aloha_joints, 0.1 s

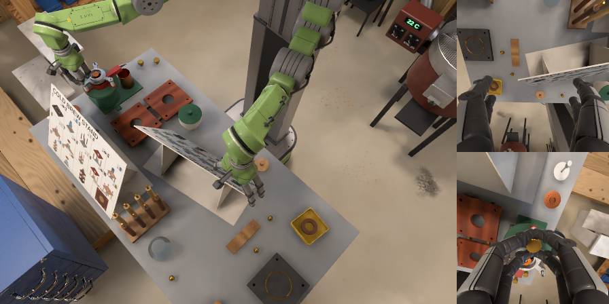R joints 20 29 32 32 142 114 -167, 602 -388 187, 0 0 -100, 32 -95 0, 0, tips 19 -3 145, 18 6 146, -18 6 145, -18 -3 146. L joints 18 -9 85 37 120 147 -167, 503 331 313, 0 0 -100, 0 -100 0, 126, tips 18 74 147, 18 -74 147, -18 -74 147, -18 74 147. Torso joints 830. Base. Camera 764 528 1188, -32 -29 -90, -71 70 3
[0.309, -0.161, 1.478, 0.647, 2.098, 2.574, -2.923, 1.00, 0.018, 0.074, 0.147, 0.018, -0.074, 0.147, -0.018, -0.074, 0.147, -0.018, 0.074, 0.147, 0.351, 0.510, 0.555, 0.562, 2.484, 1.991, -2.907, 0.00, 0.019, -0.003, 0.145, 0.018, 0.006, 0.146, -0.018, 0.006, 0.145, -0.018, -0.003, 0.146, 0.830, 0.000, 0.000, 0.000]

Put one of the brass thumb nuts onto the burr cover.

[0.309, -0.161, 1.478, 0.647, 2.098, 2.574, -2.923, 1.00, 0.018, 0.074, 0.147, 0.018, -0.074, 0.147, -0.018, -0.074, 0.147, -0.018, 0.074, 0.147, 0.352, 0.517, 0.531, 0.561, 2.501, 1.959, -2.892, 0.00, 0.018, 0.032, 0.117, 0.018, -0.044, 0.099, -0.018, -0.041, 0.101, -0.018, 0.044, 0.100, 0.830, 0.000, 0.000, 0.000]
